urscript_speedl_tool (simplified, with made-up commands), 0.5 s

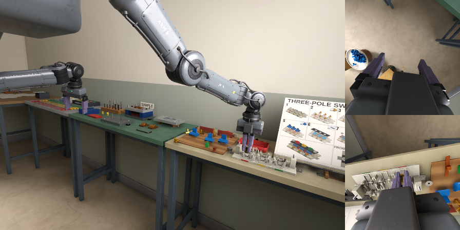R 331 280 716, 0 100 0, -84 0 55, 10. L -508 193 947, -11 97 20, 97 15 -19, 94. Base. Camera 334, 1 21 98, 100 -5 0

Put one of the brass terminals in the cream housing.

right: speedl(in_tool([0.003, -0.003, 0.030, -0.02, -0.10, 0.02]), a=5)
right: rq_move(255)
left: speedl(in_tool([0.000, 0.000, 0.000, 0.00, 0.00, 0.00]), a=5)
left: rq_move(0)
set_base([0.000, 0.000, 0.000])
